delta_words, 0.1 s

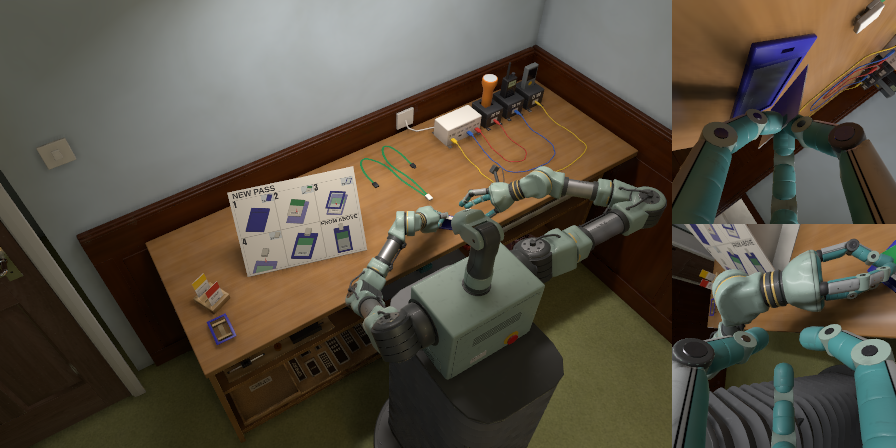R 324 1348 1235, -83 54 12, 54 84 -8, 30, tips 0 -23 146, 20 12 146, -20 11 146. L 271 1519 1355, 59 55 59, -57 -23 79, 0, tips 0 6 146, 7 -5 146, -6 -3 146. Base. Camera 1569, -5 75 66, 100 7 0

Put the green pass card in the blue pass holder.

R right 0 open 1t500499500i500500500m500500500 L right 2 down 3 away 2 tipaway 0t500489494i487508492m514508491 B500500500
